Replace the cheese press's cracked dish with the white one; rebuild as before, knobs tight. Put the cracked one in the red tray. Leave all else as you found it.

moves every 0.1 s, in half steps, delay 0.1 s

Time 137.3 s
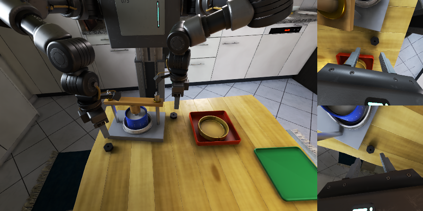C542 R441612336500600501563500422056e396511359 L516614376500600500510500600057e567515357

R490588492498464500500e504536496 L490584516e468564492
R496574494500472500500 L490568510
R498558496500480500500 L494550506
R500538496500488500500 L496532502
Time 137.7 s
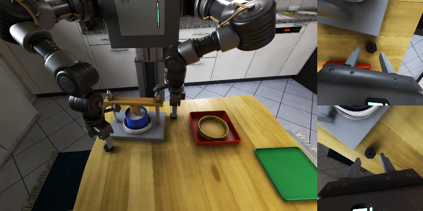C542 R440628335500600500579500439056e399521358 L514629380500600500510500600057e563530356

R498524496500494500500e486508502 L500520498
R500512496
hold
hold
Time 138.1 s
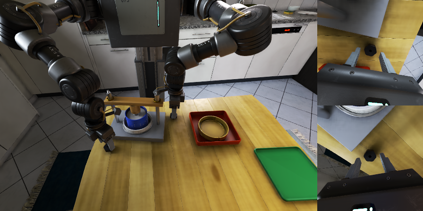C542 R440632335500600500582500442056e399526358 L514632380500600500510500600057e562533356

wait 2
R500514496 L498512496
R500524496 L498524498
R500534498 L500532498502500500500
R500534496 L500534498
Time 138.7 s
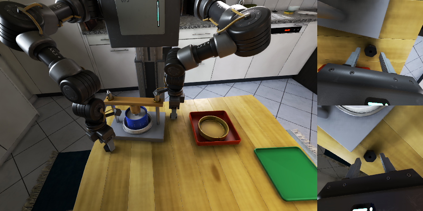C542 R440633335500600500581500442056e400527358 L514633380500600499510501599057e562535357

R500532496 L500532496
R500528496 L500528498
R500520498 L500518498
hold
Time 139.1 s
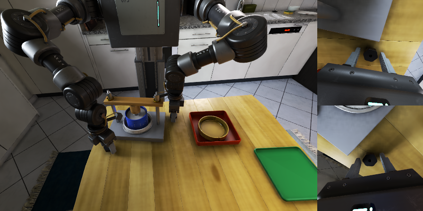C542 R440639335500600500581500442056e401532358 L514639380500600500510500600057e562540357

hold
R500504496500500500475 L502504496500500500475
hold
hold
